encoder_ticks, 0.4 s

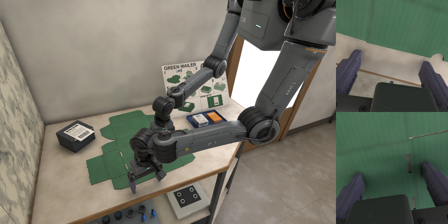R joints 13 -6 -43 68 -2 -83 110, 404 33 816, 3 -7 -100, -91 -42 0, 94. L joints 7 4 5 76 -31 -83 -35, 461 267 821, 0 0 -100, -88 -48 0, 94. Torso joints 587. Base. Camera 410 726 1449, -4 -83 -56, -100 3 3
2197,1980,1557,2819,2021,1106,3305,94,2132,2096,2100,2918,1692,1100,1649,94,587,0,0,2048

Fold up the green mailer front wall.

2203,1978,1544,2787,2027,1131,3310,94,2134,2104,2091,2900,1699,1118,1650,94,585,0,0,2048
